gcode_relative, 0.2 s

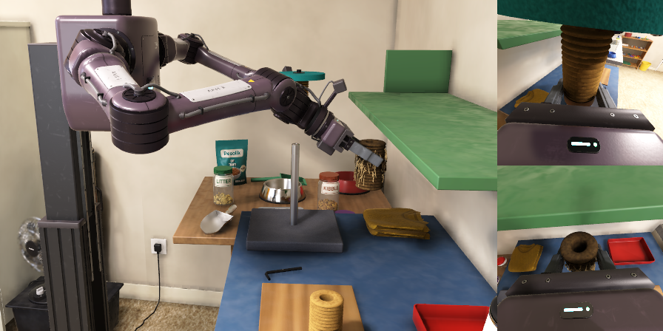R 660 -218 296, 85 2 -53, 3 -100 0, 55. L 516 207 318, 34 -92 -20, -94 -35 0, 57. Base. Camera 468 -1263 556, -7 96 -26, 100 7 0

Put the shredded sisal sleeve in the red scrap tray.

T1 G91 G1 X19.6 Y-35.9 Z-25.9 A0.2 B0.2 C-3.0 S45.7
T2 G91 G1 X0.0 Y0.0 Z0.0 A0.0 B0.0 C0.0 S47.0
